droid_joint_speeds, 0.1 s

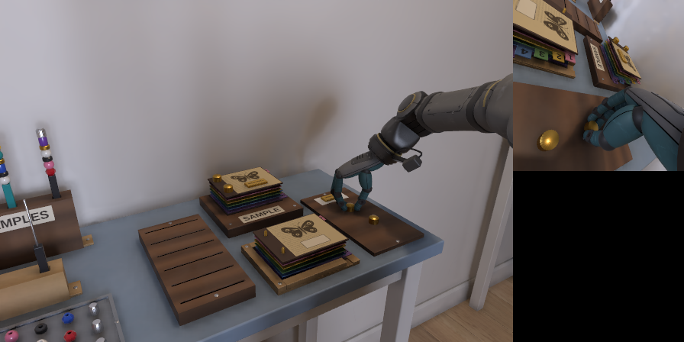R joints 62 54 38 64 7 61 -82, 523 -260 21, 0 0 -100, 76 65 0, 11, tips 13 26 104, 20 49 105, 5 49 106. Torso joints 425. Base. Camera 48 268 399, 77 -50 -40, -55 -84 -2

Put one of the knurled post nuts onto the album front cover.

[-0.02, -0.03, 0.02, -0.09, -0.01, 0.15, -0.01, 1.00, 0.000, 0.000, 0.000, 0.000, 0.000, 0.000, 0.000, 0.000, 0.000, 0.000, 0.000, 0.000, 0.00]
